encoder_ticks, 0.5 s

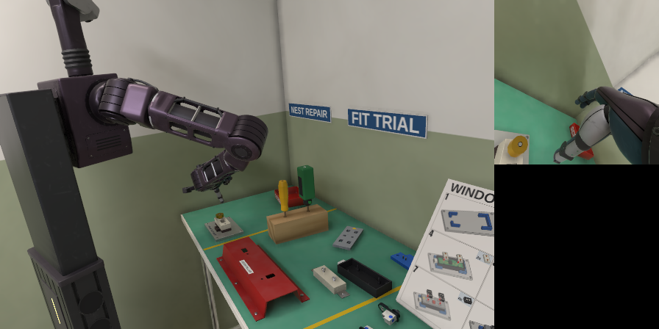R joints 59 56 -119 126 -44 -54 102, 401 -95 152, 50 18 -85, 70 50 52, 80, tips 13 -7 104, 20 84 105, 5 86 105, -9 34 56, -18 33 50. Torso joints 798. Base. Camera -312 -929 549, 68 67 -28, 67 -73 -11
2720,2682,695,3478,1545,1429,3210,80,13,-7,104,20,84,105,5,86,105,-9,34,56,-18,33,50,798,0,0,2048

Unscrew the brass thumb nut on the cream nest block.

2723,2593,737,3489,1858,1298,3180,49,13,14,104,20,69,106,5,70,105,-9,34,55,-18,33,50,799,0,0,2048
